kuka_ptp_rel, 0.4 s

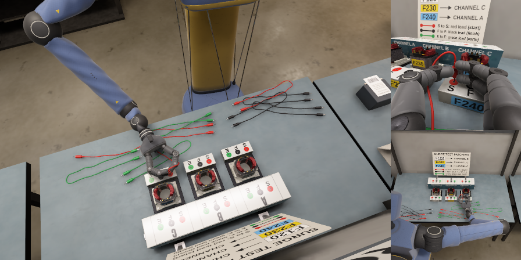R joints 59 60 -118 97 53 -8 159, 819 -347 67, 91 41 -7, 41 -91 0, 2, tips 0 -15 160, 15 8 161, -15 12 160. Torso joints 860. Base. Camera 1130 -240 992, -46 2 -89, 14 99 -5

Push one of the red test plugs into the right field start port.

PTP_REL {A1 0.94, A2 1.14, A3 -0.02, A4 1.92, A5 -1.38, A6 -0.77, A7 -1.73}
GRIP(0.0)
SET_thumb({thumb_x 0.0, thumb_y -2.0, thumb_z 2.1})
SET_index({index_x 0.0, index_y 0.9, index_z 0.9})
SET_middle({middle_x 0.0, middle_y 1.0, middle_z 1.3})
